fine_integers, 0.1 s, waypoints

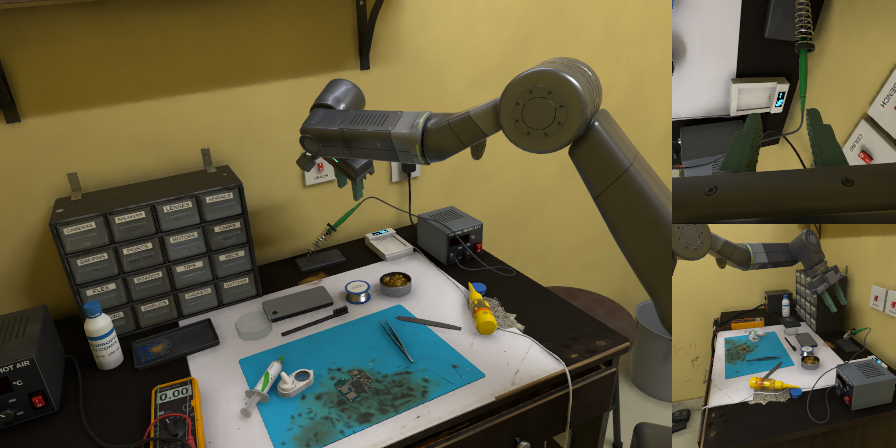R 377 664 203, 48 16 -86, 40 84 38, 38. Camera -535 292 569, 83 38 -41, 37 -92 -9
37654,66435,20278,6858,25758,3977,3812

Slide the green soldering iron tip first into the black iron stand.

done
